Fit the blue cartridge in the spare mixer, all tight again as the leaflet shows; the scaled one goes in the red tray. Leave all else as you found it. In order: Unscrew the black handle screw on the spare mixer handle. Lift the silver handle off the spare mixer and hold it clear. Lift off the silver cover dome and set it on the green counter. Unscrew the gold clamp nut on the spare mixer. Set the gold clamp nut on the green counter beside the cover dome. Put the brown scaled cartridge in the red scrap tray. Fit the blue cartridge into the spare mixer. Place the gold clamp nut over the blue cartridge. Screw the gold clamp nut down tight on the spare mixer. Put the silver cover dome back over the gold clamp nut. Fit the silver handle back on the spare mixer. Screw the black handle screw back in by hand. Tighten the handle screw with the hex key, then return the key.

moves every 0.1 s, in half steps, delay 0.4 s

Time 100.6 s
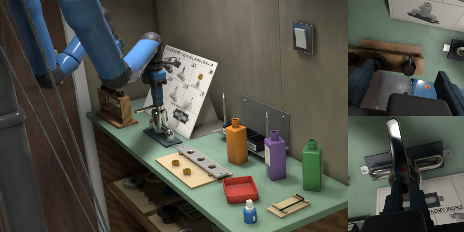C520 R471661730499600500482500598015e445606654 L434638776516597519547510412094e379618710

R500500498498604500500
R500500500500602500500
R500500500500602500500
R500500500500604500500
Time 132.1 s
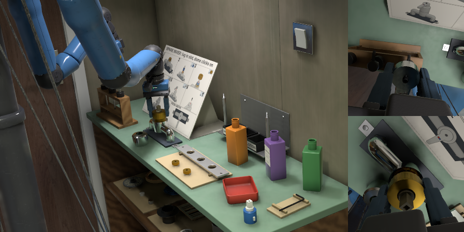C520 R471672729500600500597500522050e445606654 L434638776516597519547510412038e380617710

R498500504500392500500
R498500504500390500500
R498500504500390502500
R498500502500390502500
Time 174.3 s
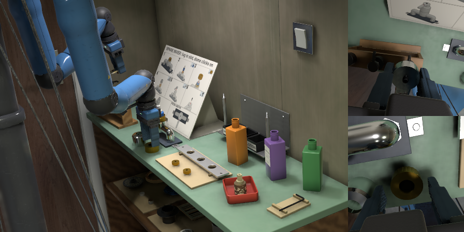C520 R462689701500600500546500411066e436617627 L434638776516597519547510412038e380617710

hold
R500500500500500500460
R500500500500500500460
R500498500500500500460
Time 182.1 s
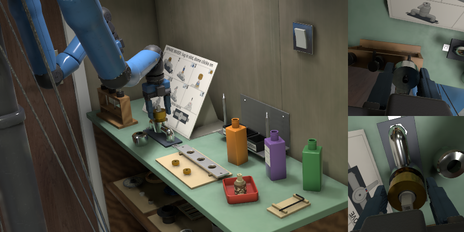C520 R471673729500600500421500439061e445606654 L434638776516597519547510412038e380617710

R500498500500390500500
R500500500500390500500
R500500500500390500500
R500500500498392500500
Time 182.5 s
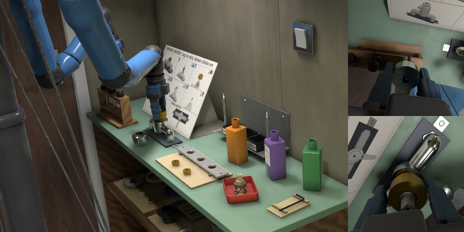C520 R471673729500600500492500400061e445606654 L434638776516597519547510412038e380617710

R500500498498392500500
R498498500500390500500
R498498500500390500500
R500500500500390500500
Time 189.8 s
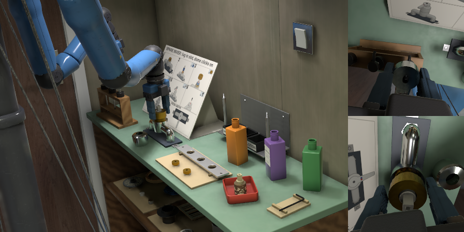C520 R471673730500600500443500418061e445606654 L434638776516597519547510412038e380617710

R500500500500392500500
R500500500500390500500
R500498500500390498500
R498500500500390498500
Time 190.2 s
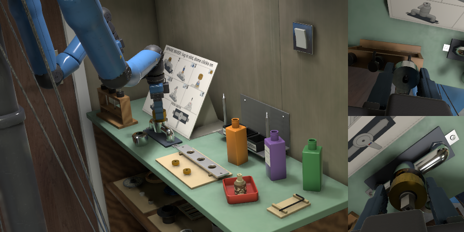C520 R471672729500600500523500403061e445606654 L434638776516597519547510412038e380617710

R498500500500390500500
R500500498498390500500
R500498500500390500500
R500498500500392500500
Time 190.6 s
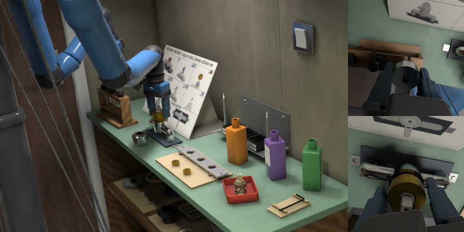C520 R471673730500600500592500461061e445606654 L434638776516597519547510412038e380617710

R500500500500392500500
R500500500500390500500
R500498500500390500500
R500498500500390500500
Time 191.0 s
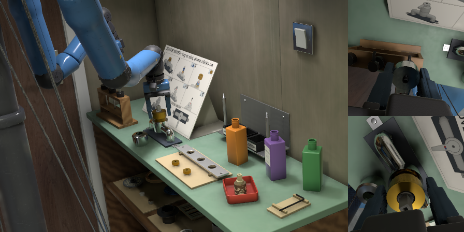C520 R471673730500600500595500532061e445606654 L434638776516597519547510412038e380617710

R500500500500390500500
R500500498500390500500
R500500498500392500500
R500500500500392500500
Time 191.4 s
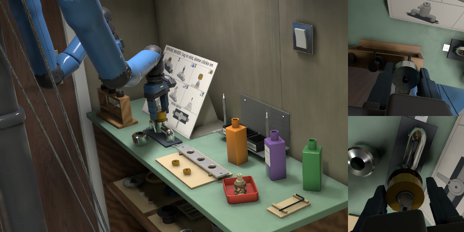C520 R471672730500600500540500592061e445606654 L434638776516597519547510412038e380617710

R500498500500390500500
R500498500500398500500
R498500500500436500500
hold
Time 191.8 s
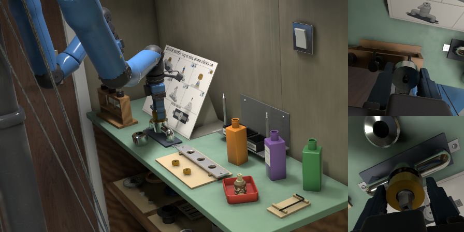C520 R471673729500600500459500591061e445606654 L434638776516597519547510412038e380617710

hold
R500500498502500500460
R500500498502500500460
R500498500500500500460
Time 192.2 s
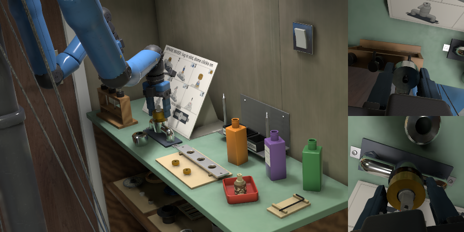C520 R471673730500600500415500553061e445606654 L434638776516597519547510412038e380617710

R500498500
R500500500500500500460
R500500500500500500490
R500500500500508500490
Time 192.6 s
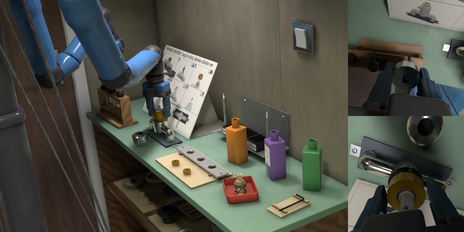C520 R471673729500600500415500552061e445606654 L434638776516597519547510412038e380617710

R500500500500548500490
R500500500500588500500
R500500500500606500500
R498500500500608500500
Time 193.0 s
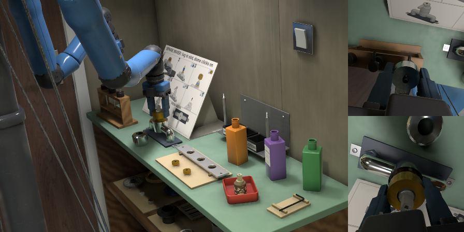C520 R471672729500600500415500553050e445606654 L434638776516597519547510412038e380617710

R498500500500610500500
R498500502500610500500
R498500502500610500500
R498500502500610500500
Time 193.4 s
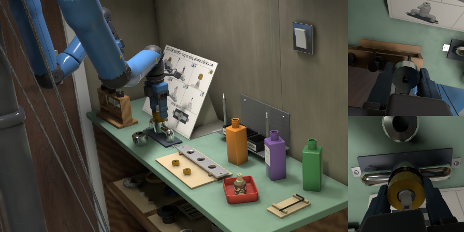C520 R471672729500600500465500594050e445606654 L434638776516597519547510412038e380617710

R498500504500610500500
R498500504500610500500
R500500504500608500500
R500500506500608500500
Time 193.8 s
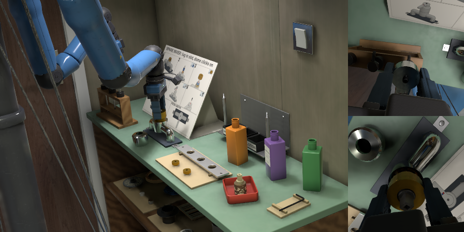C520 R471673729500600500555500584050e445606654 L434638776516597519547510412038e380617710

R500500506500610500500
R500498506500610500500
R502498506500610500500
R502498506500610500500
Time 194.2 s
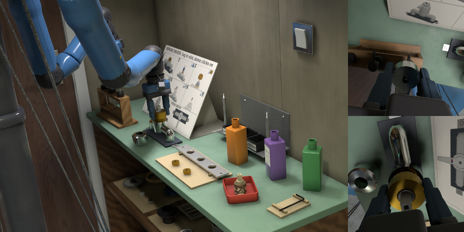C520 R471673729500600500596500527050e445606654 L434638776516597519547510412038e380617710

R502498506500610498500
R504498506500610498500
R504498504500610498500
R504498504500610498500
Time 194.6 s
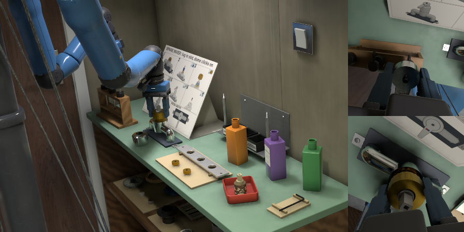C520 R470673729500600500584500446050e445606654 L434638776516597519547510412038e379617710

R504498504500610498500
R504498502500610498500
R504498502500610498500
R504498502498610498500
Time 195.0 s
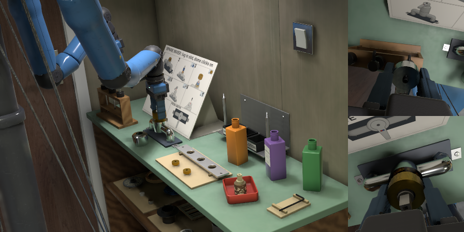C520 R470673729499600500517500402050e445606654 L434638776516597519547510412038e380617710

R504498502498610498500
R504498500500610500500
R504498500500610500500
R502498500500602500500
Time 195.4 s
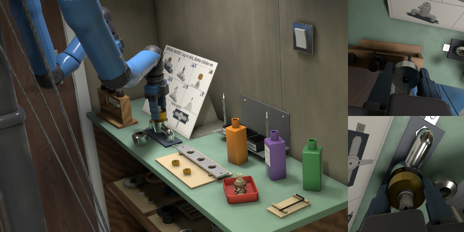C520 R470673729500600501439500421050e445606654 L434638776516597519547510412038e380617710

R502498500500564500500
hold
hold
hold
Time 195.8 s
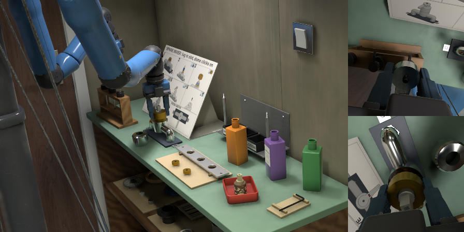C520 R471673729500600500400500492050e445606654 L434638776516597519547510412038e380617710

R502498500500500500510
hold
hold
hold
hold
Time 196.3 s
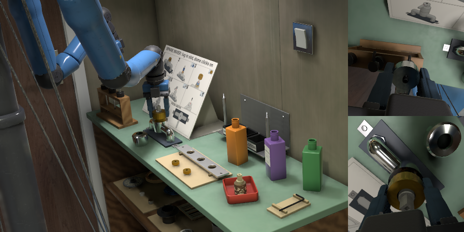C520 R471673729500600500401500510050e445606654 L434638776516597519547510412038e380617710

hold
R498498498500476500500
R498498498500432500500
R498500500500400500500
R500500500500392500500
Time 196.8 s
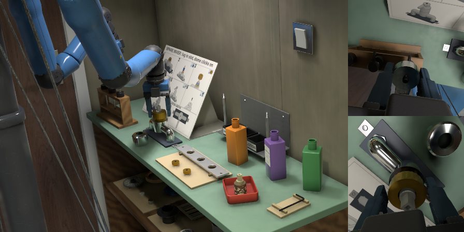C520 R471673730500600500401500510060e445606654 L434638776516597519547510412038e380617710

R500500500500390500500
R500500500500390500500
R500500500500392500500
R500498500500392500500
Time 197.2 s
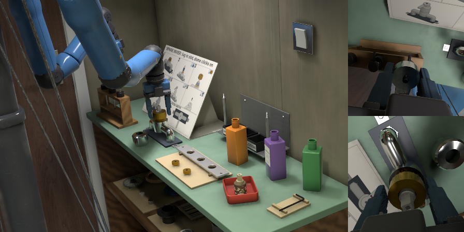C520 R471673729500600500410500457060e445606654 L434638776516597519547510412038e380617710

R500498498500390500500
R500500498500390500500
R500500500500392500500
R500500500500392500500
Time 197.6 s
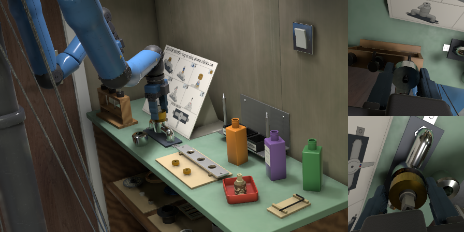C520 R471673730500600500471500404060e445606654 L434638776516597519547510412038e380617710

R500500500500390500500
R500500500500390500500
R500498500500392500500
R498498500500392500500
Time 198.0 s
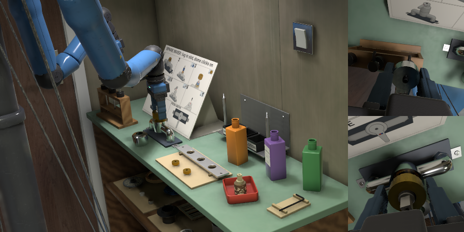C520 R471673729500600500560500420060e445606654 L434638776516597519547510412038e380617710

R498498500500390500500
R500500500500390498500
R500500500500392498500
R500500498500392500500
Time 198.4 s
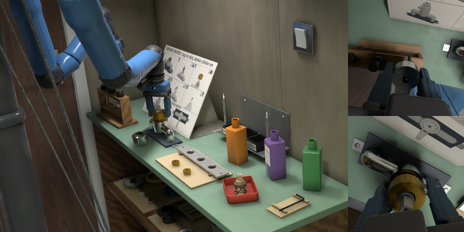C520 R471673729500600500598500479060e445606654 L434638776516597519547510412038e380617710

R500498498500390500500
R500500500500390500500
R500500500500392500500
R500500500500392500500
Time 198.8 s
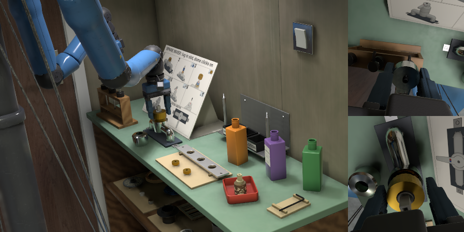C520 R471673730500600500581500558060e445606654 L434638776516597519547510412038e380617710

R500498500500390500500
R500498500500390500500
R500500500500392500500
R500500498500392500500
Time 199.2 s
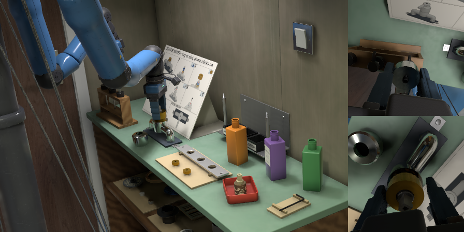C520 R471673729500600500501500600060e445606654 L434638776516597519547510412038e380617710

R500498500500416500500
R500500500500460500500
hold
hold
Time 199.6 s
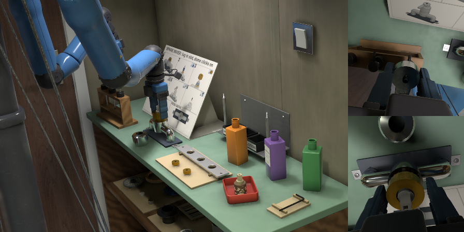C520 R471673729500600500434500576060e445606654 L434638776516597519547510412038e380617710

R498498498500500500460
R498498500500500500460
R500500500500500500460
hold
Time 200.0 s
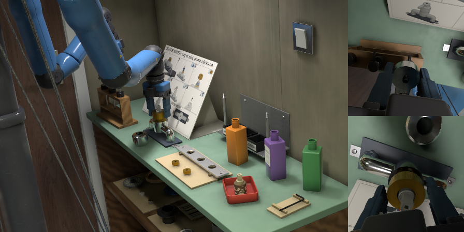C520 R471673730500600500416500554060e445606654 L434638776516597519547510412038e380617710

R500500500500500500460
R500500500500500500490
R500500500500524500490
R500500500500566500490
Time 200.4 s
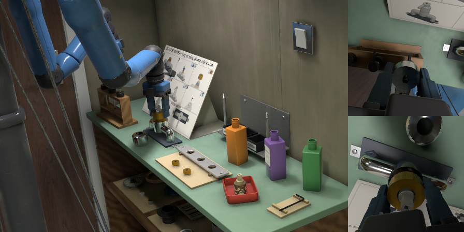C520 R471673729500600500416500554051e445606654 L434638776516597519547510412038e380617710

R500500500500596500500
R498500500500604500500
R498500500500606500500
R498500502500606500500
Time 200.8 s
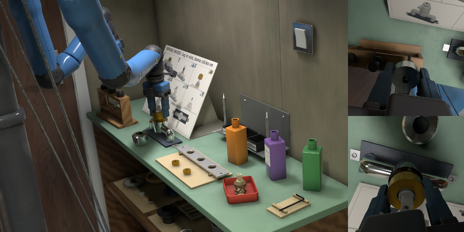C520 R471673729500600500438500578051e445606654 L434638776516597519547510412038e380617710

R498498502500604500500
R498498502500604500500
R498498504500606500500
R498498504500606500500
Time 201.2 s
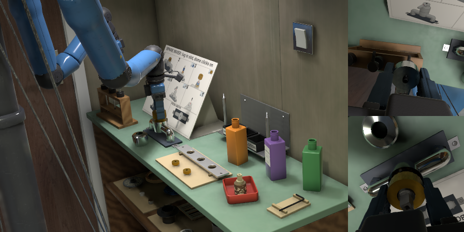C520 R471673729500600500503500600051e445606654 L434638776516597519547510412038e380617710

R500498504500606500500
R500498504500606500500
R500498506500604500500
R500498506500604500500
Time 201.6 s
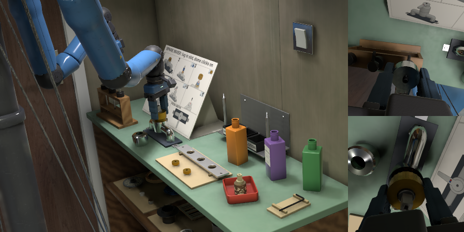C520 R471673729500600500580500560051e445606654 L434638776516597519547510412038e380617710

R500498506500606500500
R502498506502606498500
R502498506502606498500
R502498506500606498500
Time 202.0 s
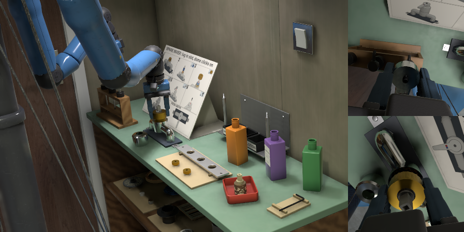C520 R471673729500600500599500484051e445606654 L434638776516597519547510412038e380617710

R504498506500604498500
R504498504500606498500
R504498504500606498500
R504498504500606498500
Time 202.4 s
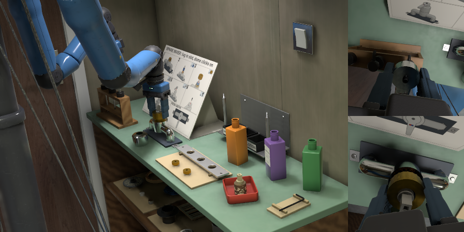C520 R470673729499600500557500418051e445606654 L434638776516597519547510412038e380617710

R504498504500606498500
R504498502500604498500
R504498502500606498500
R502498502500608500500
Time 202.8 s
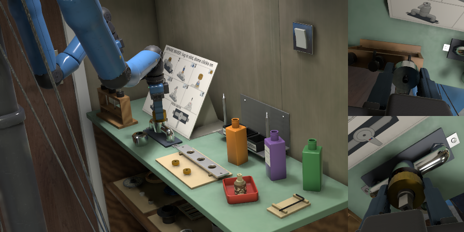C520 R470673729499600500481500402051e445606654 L434638776516597519547510412038e380617710

R502498502500608500500
R502498502500610500500
R502498502500584500500
R502498500500544498500
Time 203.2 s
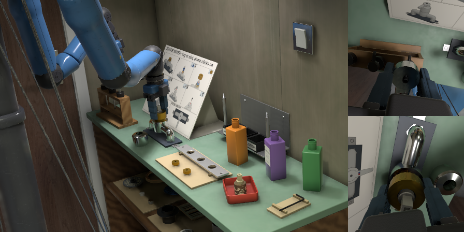C520 R471673729500600500423500436051e445606654 L434638776516597519547510412038e380617710

R502498500500514500500
hold
hold
R502498500500508500500
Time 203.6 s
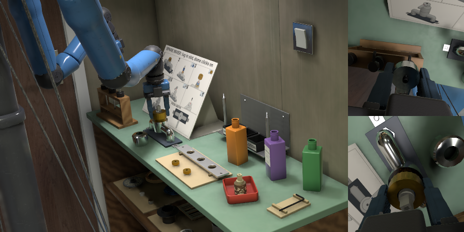C520 R471673729500600500401500488051e445606654 L434638776516597519547510412038e380617710

R502498500500516500500
R502498500500520500500
R502498502502522500500
R502498502502516500500
hold
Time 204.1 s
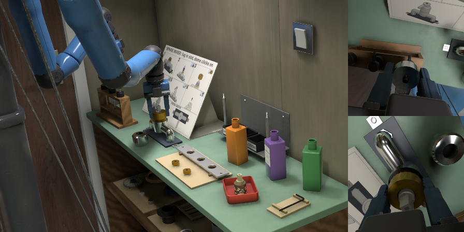C520 R471673729500600500400500492051e445606654 L434638776516597519547510412038e380617710

hold
R502498500500504500513
hold
hold
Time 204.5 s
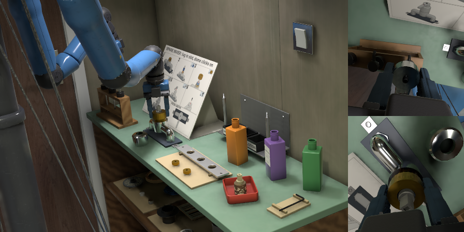C520 R471673729500600500400500501051e445606654 L434638776516597519547510412038e380617710

hold
hold
hold
R498500500
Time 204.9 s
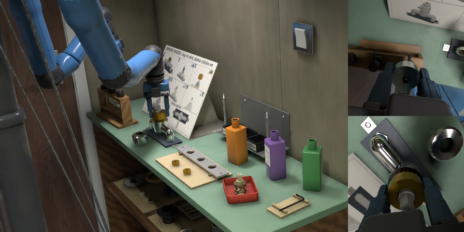C520 R471672729500600500400500502064e445606654 L434638776516597519547510412038e380617710

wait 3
R500472500
R500448500500492500500
R500462500500462500500
R500488498500430500500
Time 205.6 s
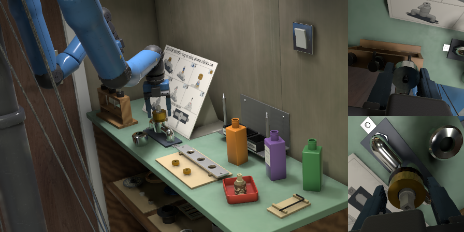C520 R471673729500600500400500503064e445606654 L434638776516597519547510412038e380617710

R500498498500414500500
R500500500500410500500
R500500500500410500500
R500500500500410500500
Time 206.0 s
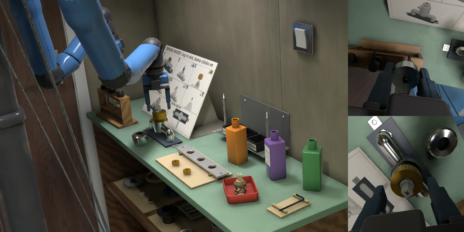C520 R471665729500600500401500483064e445606654 L434638776516597519547510412038e380617710

R498500500500410500500
R498494498500414500500
R490470493500434500500
R479450489500454500506
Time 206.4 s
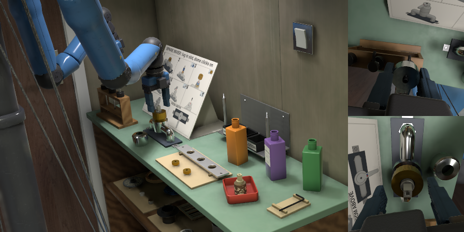C520 R471665730500600500434500425064e445606654 L434638776516597519547510412038e380617710

R455462475500462500500
R434488464500462500510
R428508461498462500500
R436520466498464500500
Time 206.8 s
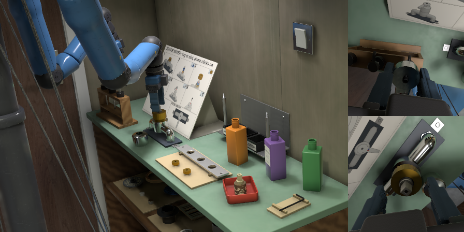C520 R470661729500600500485500401064e444607652 L434638776516597519547510412038e380617710

R455540475500464500500
R473560484500464500500
R488574493500464500500
R496578498500466500500
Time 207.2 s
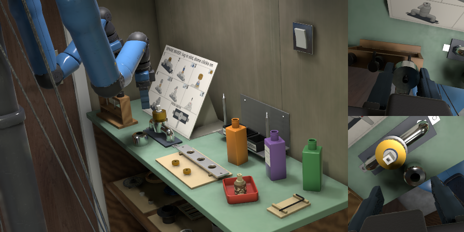C520 R456659722500600500514500401074e438612644 L434638776516597519547510412038e380617710

R500550500500480500500
hold
R500498500
R500500498500500500500
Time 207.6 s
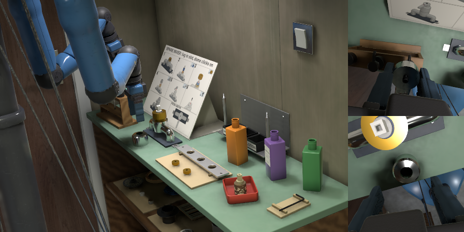C520 R451673719501600500540500409074e436613640 L434638776516597519547510412038e380617710

hold
R500502500
R500514500500500502500
R500528500500498502497
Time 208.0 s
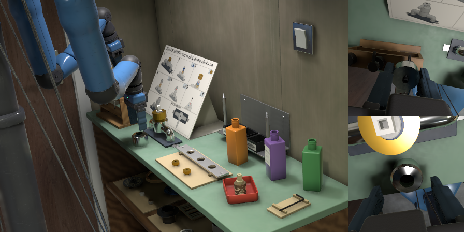C520 R451677719501600500546500411074e436613641 L434638776516597519547510412038e380617710

R500534500
R500534500
R500530498502500500497
R500528498
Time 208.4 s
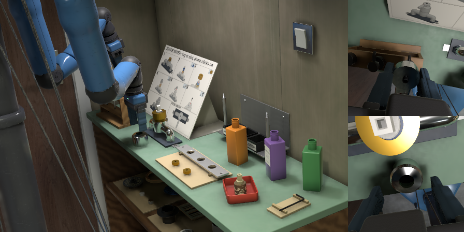C520 R451680719500600500546500411074e436613641 L434638776516597519547510412038e380617710

R500528498
R500524500
R500514500
hold
